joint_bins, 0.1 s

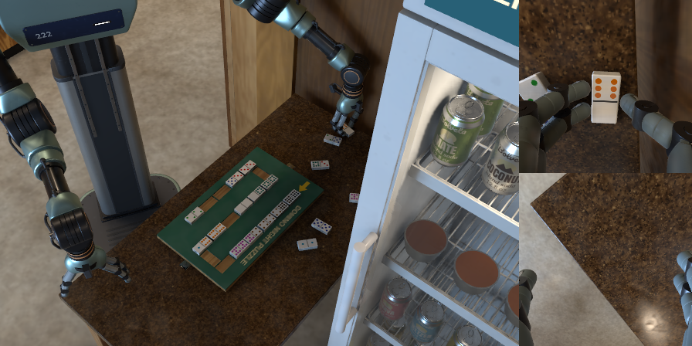R joints 33 -14 57 -12 -91 -82, 579 -107 110, 0 0 -100, 0 100 0, 126, tips 0 -75 146, 12 74 147, -12 74 147. L joints -10 56 42 73 -58 -116, 232 714 20, 0 0 -100, -35 94 0, 27, tips 0 23 145, 12 -22 147, -12 -21 147. Torso joints 823. Base. Camera 1368 40 1398, -59 20 -78, 32 95 0

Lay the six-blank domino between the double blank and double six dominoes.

128 128 128 128 128 128 255 128 128 128 128 128 128 128 128 128 129 128 127 127 128 128 37 128 127 128 128 129 128 128 129 128 128 128 128 128
